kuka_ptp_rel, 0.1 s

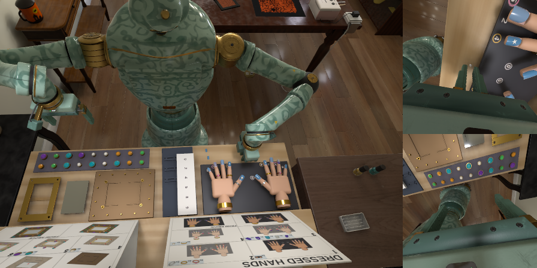R joints 125 70 -80 128 -116 140 -171, 370 -295 1024, -6 1 -100, 1 -100 -1, 110. L joints 79 70 -72 125 114 -108 2, 425 310 814, 0 -1 -100, 100 6 0, 14. Torso joints 204. Base. Camera 778 71 1682, -47 7 -88, 5 100 5

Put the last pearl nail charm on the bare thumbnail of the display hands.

R: PTP_REL {A1 0.01, A2 -0.02, A3 0.03, A4 0.04, A5 0.02, A6 0.01, A7 0.05}
L: PTP_REL {A1 -0.24, A2 0.15, A3 -0.02, A4 0.02, A5 -0.32, A6 0.31, A7 -0.26}
